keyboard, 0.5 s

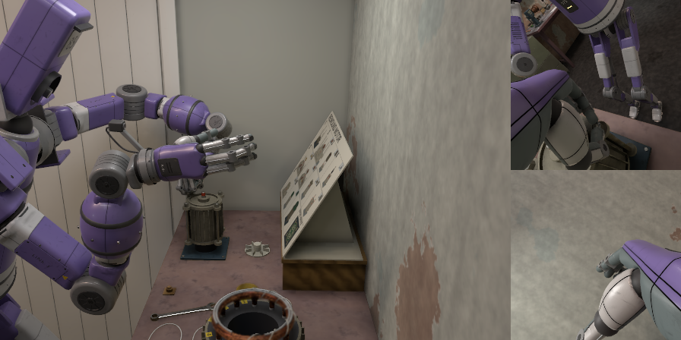R -49 258 861, 79 -17 59, 58 -10 -81, 96, tips 15 -12 123, 21 106 124, 4 106 125, -13 107 122. L -193 585 1360, 0 100 -1, 69 0 72, 2, tips 19 -34 107, 18 -57 109, 6 -45 63, -10 -43 56. Base. Camera 747, 0 35 94, 100 0 0

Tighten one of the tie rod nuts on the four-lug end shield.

L> r18 q2 z7 thumb 0 17 7 index -3 -18 7 middle 0 1 1 ring 0 1 1
